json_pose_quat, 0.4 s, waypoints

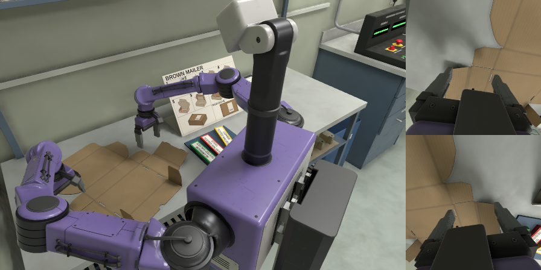R 623 -203 82, -1 7 -100, 0 -100 -7, 94. L 624 194 83, -1 -8 -100, 0 -100 8, 94. Base. Camera -123 469 856, 45 -65 -61, -83 -56 -1
{"right": {"position": [0.623, -0.203, 0.082], "rotation": [0.037, -0.999, -0.001, 0.004], "gripper": 0.094}, "left": {"position": [0.624, 0.194, 0.083], "rotation": [0.038, 0.999, 0.001, -0.005], "gripper": 0.094}, "base": [0.000, 0.000, 0.000]}

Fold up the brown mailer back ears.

{"right": {"position": [0.644, -0.165, 0.044], "rotation": [0.030, -1.000, 0.000, -0.003]}, "left": {"position": [0.645, 0.157, 0.047], "rotation": [0.031, 1.000, -0.003, -0.001]}, "base": [0.000, 0.000, 0.001]}
